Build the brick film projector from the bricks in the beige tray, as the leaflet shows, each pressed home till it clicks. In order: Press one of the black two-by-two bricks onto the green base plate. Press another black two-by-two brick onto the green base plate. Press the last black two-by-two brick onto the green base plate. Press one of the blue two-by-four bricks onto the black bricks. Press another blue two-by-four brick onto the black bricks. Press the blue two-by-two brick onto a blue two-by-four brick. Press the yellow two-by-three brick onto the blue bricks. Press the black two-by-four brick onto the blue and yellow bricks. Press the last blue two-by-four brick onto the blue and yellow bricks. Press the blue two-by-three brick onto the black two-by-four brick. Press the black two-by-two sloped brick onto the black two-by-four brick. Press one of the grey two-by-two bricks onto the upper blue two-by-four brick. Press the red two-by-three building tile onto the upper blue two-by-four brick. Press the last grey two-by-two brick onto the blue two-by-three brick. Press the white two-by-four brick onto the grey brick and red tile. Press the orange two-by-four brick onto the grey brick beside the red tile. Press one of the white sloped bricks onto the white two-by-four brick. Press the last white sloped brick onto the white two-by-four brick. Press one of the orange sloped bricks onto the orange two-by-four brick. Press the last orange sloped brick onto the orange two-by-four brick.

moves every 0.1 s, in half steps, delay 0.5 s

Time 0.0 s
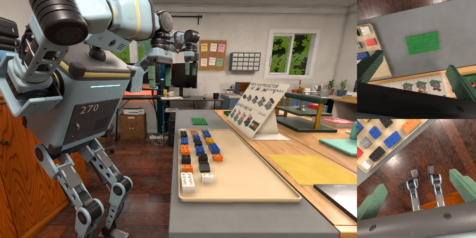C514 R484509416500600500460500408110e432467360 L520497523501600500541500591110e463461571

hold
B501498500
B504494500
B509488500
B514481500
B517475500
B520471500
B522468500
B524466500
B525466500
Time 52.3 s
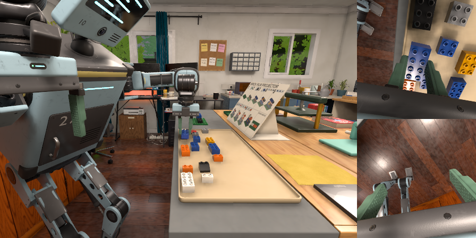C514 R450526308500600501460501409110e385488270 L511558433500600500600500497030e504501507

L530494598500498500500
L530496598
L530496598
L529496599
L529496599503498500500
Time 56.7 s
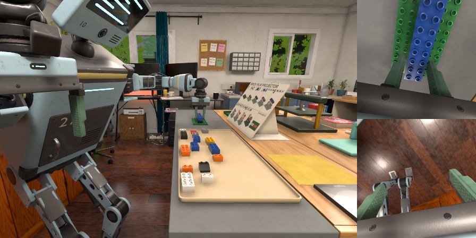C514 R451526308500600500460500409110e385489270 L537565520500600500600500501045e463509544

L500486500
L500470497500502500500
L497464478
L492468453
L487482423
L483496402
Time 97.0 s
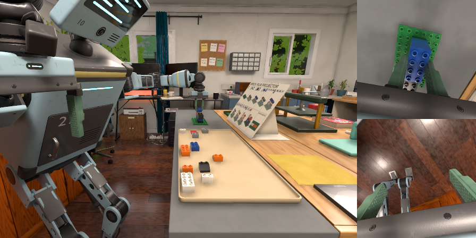C514 R450526308500600501460501409110e385488270 L537556537501600501600499500030e460509545

hold
hold
hold
L502486501500500500516
L500470497
L496462482
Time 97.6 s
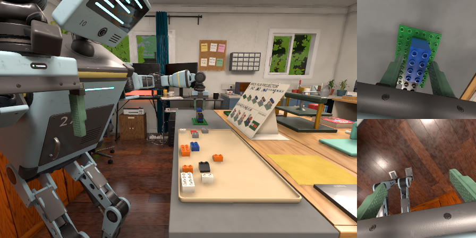C514 R450526308500600500460501409110e385488270 L537555536500600502600500500045e460509545

L494464462500498500500
L491476434500486500500
L487492410500472500500
L483502399500466500500
L484502398499464502500
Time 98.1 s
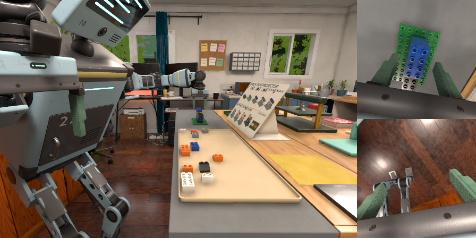C514 R450526308500600500460500409110e385488270 L537551536500600502600500501061e461508544

L485504396499462502500
L484508398499464502500
L484510398499464502500
L484512398500464500500
L486514399500464500500
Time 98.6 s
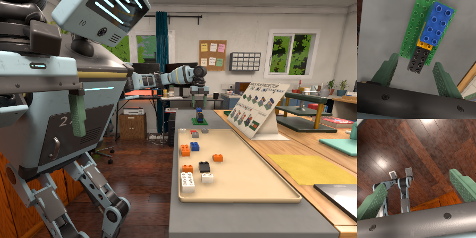C514 R450526308500600500460500409110e385488270 L533547514500600502598499521061e464507543

Re499500502 L484512401498464499500e548486469
L484512401497464500500
L484512398498462499500
L484516398500462500500
L486514399500464500500
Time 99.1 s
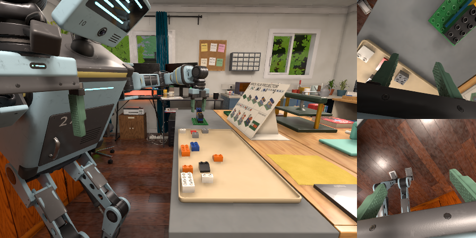C514 R450526308500600500460500409110e385488270 L529549486500600502585499553061e476506537

L486514399499464502500
L484512401497464500500
L486514399498464499500e556490427
L486514399500464500500e553486420
L487514400500462500500e547490415
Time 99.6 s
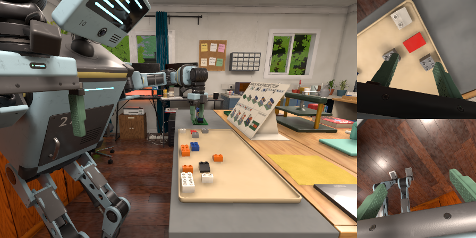C514 R450526308500600500460500409110e385488270 L525554456500600501560499580061e491502525

L486514405498462499500e540494417
L487518420498464499500
L490520439500464500500
L495516458500464500500
L497512475498468499500
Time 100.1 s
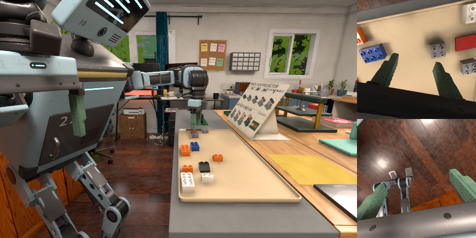C514 R450526308500600500460500409110e385488270 L521557431499600501533500595061e506499504

L497508488498480499500
L498502496
hold
L500500500500500500500
L500500500
